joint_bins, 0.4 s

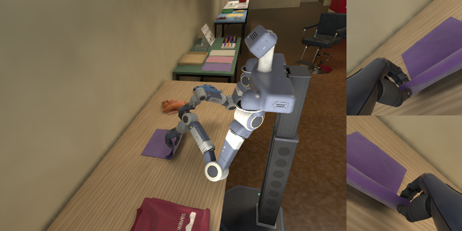R joints 39 36 -68 108 13 -89 38, 495 -126 941, 1 0 -100, 100 1 1, 4, tips 16 36 124, 21 55 126, 4 55 125, -13 50 122, -28 52 109. L joints 40 37 -70 109 13 -89 40, 493 129 940, 1 0 -100, -100 -1 -1, 6, tips 16 -36 124, 22 -57 125, 4 -57 125, -12 -52 122, -28 -53 109. Torso joints 621. Base. Camera 104 1086 1801, 31 -79 -54, -95 -31 -9

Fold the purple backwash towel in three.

124 132 132 125 132 126 129 0 128 128 128 128 128 128 128 128 128 128 128 128 128 128 128 124 132 131 125 131 127 128 0 128 128 128 128 128 128 128 128 128 128 128 128 128 128 128 128 128 128 128
